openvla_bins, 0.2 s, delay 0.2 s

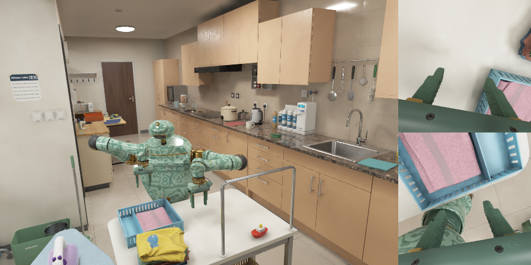R -331 313 1526, -1 98 19, -96 5 -28, 60. L 0 386 1375, 2 99 14, -88 8 -47, 66. Base. Camera 824, -3 -97 -22

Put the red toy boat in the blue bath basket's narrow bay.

101 124 134 130 144 130 138 164 129 123 122 126 124 153 128 128 128
